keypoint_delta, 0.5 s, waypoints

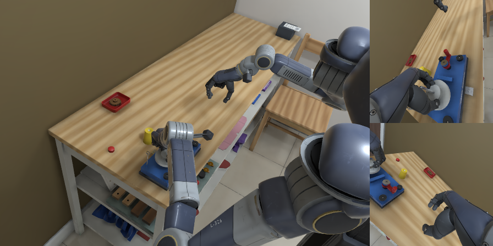R 227 646 892, 0 100 0, -93 0 37, 45, tips 15 17 124, 24 77 125, 6 77 125, -10 40 66, -22 39 59. L 46 733 654, -2 100 0, 24 0 -97, 34, tips 16 -22 125, 24 -72 125, 7 -70 125, -10 -43 56, -22 -42 51. Base. Camera 820, 10 66 74, 99 -15 0

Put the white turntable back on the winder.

R501500500t500500500i500501500m500500500r500500500l500500500 L500504500504500517498500485t501478494i499511498m500509497r500500500l501501500 B500500500
